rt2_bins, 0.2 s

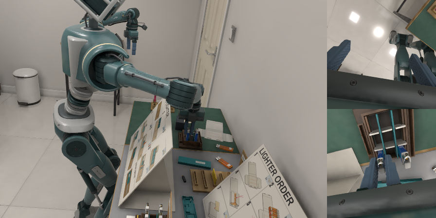R 414 -259 77, 1 0 -100, 93 -37 1, 15. L 298 366 281, 0 0 -100, 0 -100 0, 110. Base. Camera -126 -1148 708, 37 81 -46, 93 -36 11

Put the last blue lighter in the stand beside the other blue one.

0 128 128 128 128 128 128 208 128 128 128 128 128 128 0 128 128 128
